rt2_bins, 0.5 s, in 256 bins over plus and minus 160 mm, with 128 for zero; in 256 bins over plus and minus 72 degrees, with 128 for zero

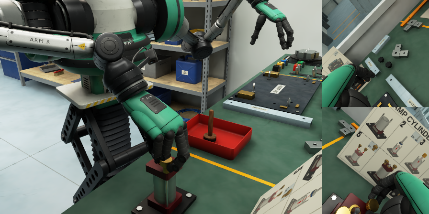R 460 -159 141, -1 1 -100, 96 27 0, 17, tips 16 30 124, 24 63 125, 6 62 125, -10 43 56, -22 41 51. L 315 447 258, 1 0 -100, -100 0 -1, 96, tips 15 12 123, 21 -106 124, 4 -106 125, -12 -107 122, -28 -104 102. Base. Camera 777 -443 435, -69 60 -40, 66 75 -2

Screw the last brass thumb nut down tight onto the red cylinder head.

0 128 128 127 128 129 23 248 128 128 128 128 128 128 128 128 128 128 128 128 128 128 128 128 128 128 128 128 128 0 128 128 128 128 128 128 128 128 128 128 128 128 128 128 128 128 128 128
